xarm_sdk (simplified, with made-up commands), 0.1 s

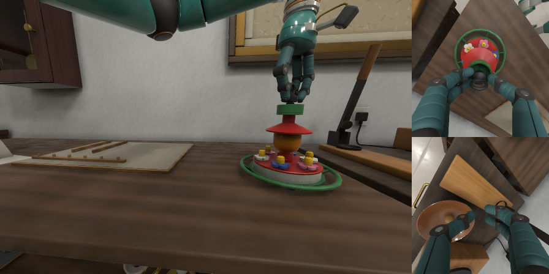R 694 -243 160, 25 31 -92, 37 85 39, 15, tips 0 -17 145, 12 16 147, -12 16 147. L 536 52 185, 0 1 -100, -90 43 0, 24, tips 0 21 145, 12 -20 146, -12 -20 146. Base. Head 31 10. Camera 172 48 145, 84 51 -17, 52 -85 0
right.set_servo_cartesian([693.8, -243.1, 159.8, 157.1, 5.9, 154.2])
right.set_gripper_position(104)
right.move_thumb(0.0, -16.9, 145.5)
right.move_index(11.5, 15.6, 147.1)
right.move_middle(-11.5, 15.7, 146.9)
left.set_servo_cartesian([535.6, 51.7, 185.2, 179.9, 0.8, -115.3])
left.set_gripper_position(160)
left.move_thumb(0.0, 21.0, 144.9)
left.move_index(11.5, -19.5, 146.2)
left.move_middle(-11.5, -20.0, 146.1)
base.move(0.0, 0.0, 0.0)
head.move(31.3, 9.9)

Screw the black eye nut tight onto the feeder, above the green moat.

right.set_servo_cartesian([693.9, -243.1, 159.6, 157.2, 5.9, 154.2])
right.set_gripper_position(103)
right.move_thumb(0.0, -16.7, 145.5)
right.move_index(11.5, 15.7, 147.1)
right.move_middle(-11.5, 15.8, 146.9)
left.set_servo_cartesian([535.2, 50.3, 185.2, 179.9, 0.8, -87.3])
left.set_gripper_position(171)
left.move_thumb(0.0, 22.1, 144.9)
left.move_index(11.5, -21.5, 146.2)
left.move_middle(-11.5, -20.4, 146.1)
base.move(0.2, 0.0, 0.0)
head.move(31.2, 9.9)
